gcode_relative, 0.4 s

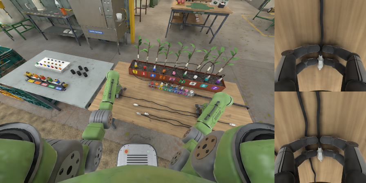R 377 -508 797, 1 -1 -100, 97 -25 1, 4, tips 19 -12 130, 18 8 130, -18 15 130, -18 -15 130. L 569 175 797, 1 0 -100, -96 29 -1, 4, tips 18 11 130, 18 -9 130, -18 -15 130, -18 15 130. Base. Head 0 55. Camera 101 0 1520, 58 0 -82, 0 -100 0

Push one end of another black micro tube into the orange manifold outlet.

T1 G91 G1 X0.3 Y-0.1 Z-0.3 A0.0 B0.0 C0.0 S0.0
T1 M100 (thumb) 0.0 -1.7 -0.4
T1 M100 (index) 0.0 -4.3 -0.2
T1 M100 (ring) 0.0 -0.6 -1.0
T2 G91 G1 X0.0 Y0.0 Z0.0 A0.0 B0.0 C0.0 S0.0
T2 M100 (thumb) 0.0 -4.1 -2.0
T2 M100 (index) 0.0 5.8 -2.9
T2 M100 (middle) 0.0 4.3 -2.2
T2 M100 (ring) 0.0 -3.8 -2.3
